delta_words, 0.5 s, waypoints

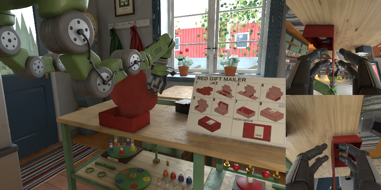R 61 210 1075, -21 97 13, -59 -2 -81, 28, tips 18 -23 147, 18 22 146, -18 22 146, -18 -22 146. L -224 216 1279, 61 64 -47, 60 2 80, 28, tips 18 22 147, 18 -22 146, -18 -22 146, -18 22 146. Base. Camera 403, -1 21 98, 100 3 0

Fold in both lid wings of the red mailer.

R left 1 tipright 1 open 1t500500500i500500500m500500500r500500500 L right 15 down 25 near 15 tipaway 1 ccw 1 tipleft 1 open 1t500501500i500499500m500499500r500501500 B501500500
